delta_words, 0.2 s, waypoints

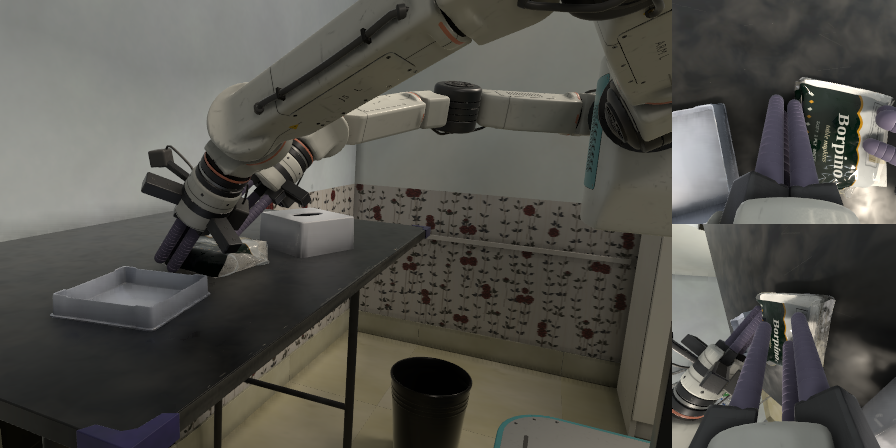R -172 150 744, -60 66 -46, -26 38 89, 30. L -229 183 664, -53 77 35, 24 -27 93, 8. Camera 953, 1 18 98, 100 -4 0

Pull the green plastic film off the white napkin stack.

R left 1 down 9 near 1 tipaway 0 open 1 L right 1 down 4 away 1 tipnear 1 cw 2 close 8
